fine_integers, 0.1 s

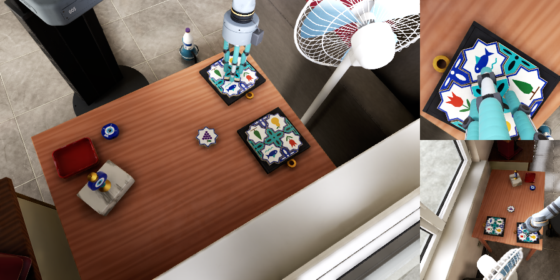R 630 214 54, 11 -18 -98, -46 -88 11, 43. Base. Camera 944 -285 836, -24 31 -92, 75 66 2
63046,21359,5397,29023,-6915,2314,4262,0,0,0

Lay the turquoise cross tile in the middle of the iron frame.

63073,21454,5297,29056,-6947,2277,3387,-16,9,1
